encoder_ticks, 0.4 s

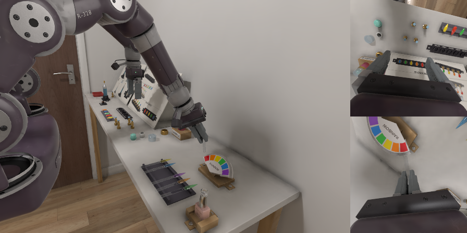R joints -18 31 24 86 -59 22 24, 580 -94 938, 50 -17 -85, -60 64 -48, 9. L joints 16 24 13 89 0 54 -16, 472 307 1016, 0 0 -100, 0 100 0, 94. Torso joints 699. Base. Camera 178 -574 1231, 48 81 -33, 86 -50 4
1842,2403,2322,3031,1377,2297,2320,9,2230,2324,2191,3066,2048,2659,1866,94,699,0,0,2048

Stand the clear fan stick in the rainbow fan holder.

1849,2433,2331,2997,1355,2290,2336,7,2230,2323,2191,3067,2048,2659,1866,94,699,0,0,2048
